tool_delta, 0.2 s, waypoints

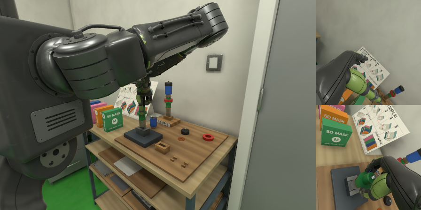R -85 248 729, 0 100 1, -8 -1 100, 43, tips 16 17 125, 24 75 125, 6 76 125, -10 40 65, -21 39 59. L -445 -7 844, 95 25 18, 17 3 -98, 96, tips 15 12 123, 21 -106 124, 4 -106 125, -13 -107 122, -28 -104 102. Base. Camera 1213, 0 29 96, 100 1 0

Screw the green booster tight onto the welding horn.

R500500500500500528484t503537488i498483496m500483494r500500497l501500498 L499500499499500500500 B500500500
